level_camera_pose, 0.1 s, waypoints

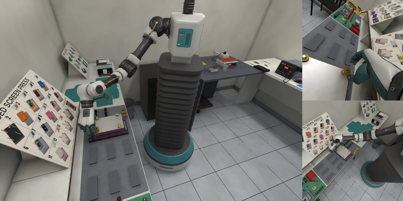R -301 610 526, 0 100 0, 14 0 -99, 39, tips 12 19 124, 23 73 125, 7 73 125, -10 40 66, -21 39 59. Base. Camera 702, 2 60 80, 100 -3 0
R425653382500600500514500401039t500500500i500500500m500500500r500500500l500500500 B500500500

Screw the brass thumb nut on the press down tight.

R430653382500600499514499401039t504501500r500500499
